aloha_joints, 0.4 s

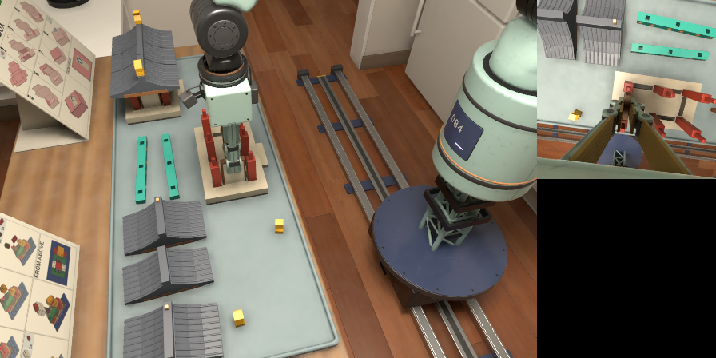R joints -2 42 110 0 27 2, 756 26 95, 0 0 -100, 0 -100 0, 11. Torso joints 151. Camera 820 652 771, -15 -63 -76, -97 23 0
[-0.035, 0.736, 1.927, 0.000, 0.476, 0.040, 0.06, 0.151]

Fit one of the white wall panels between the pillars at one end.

[-0.036, 0.744, 1.929, -0.003, 0.465, 0.043, 0.00, 0.151]
